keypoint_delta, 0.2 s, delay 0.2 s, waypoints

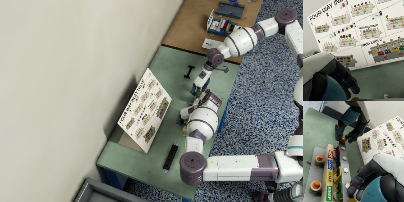R 188 1664 1229, -4 100 0, -77 -3 -64, 30, tips 21 32 153, 34 83 154, 9 83 154. L 94 1664 1013, -3 100 1, 100 3 8, 30, tips 21 -33 153, 34 -83 155, 9 -84 154. Base. Camera 1772, -6 82 58, 100 7 0

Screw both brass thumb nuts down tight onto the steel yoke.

R497502503482500499522500489t500505500i500496500m500496500 L500502502488500507512500485t500495500i500505500m500503500 B500500500
